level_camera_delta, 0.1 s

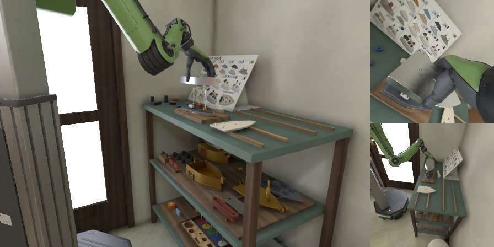R 59 82 1065, 7 99 -10, 85 0 53, 96, tips 17 -10 123, 19 113 120, 4 108 125, -12 105 122. Base. Camera 1050, 0 26 97, 100 1 0

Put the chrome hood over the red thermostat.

R500523500500500500495t496521502i500484505m501483501r501493501 B500500500
